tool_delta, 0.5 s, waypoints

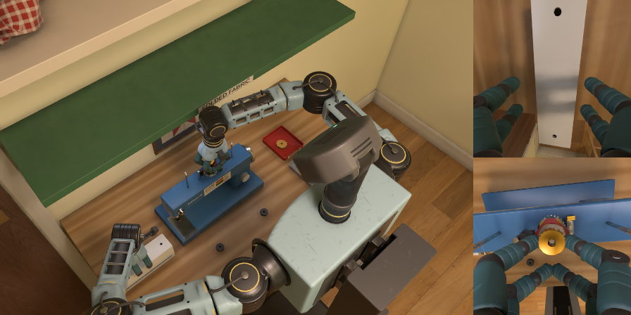R -73 1104 763, -5 100 5, 81 1 58, 23, tips 18 -20 131, 19 20 131, -19 6 126, -19 -6 127. L -310 1245 509, -10 99 13, 64 16 -75, 72, tips 19 44 131, 19 -44 131, -19 -44 131, -19 44 131. Base. Camera 1349, 0 81 58, 100 0 0

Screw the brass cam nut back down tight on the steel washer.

R500503500498500475514t500493500i500508500m500513503r500486503 L500500500500500500501t499500500i500500500m500500500r500500500 B500500500
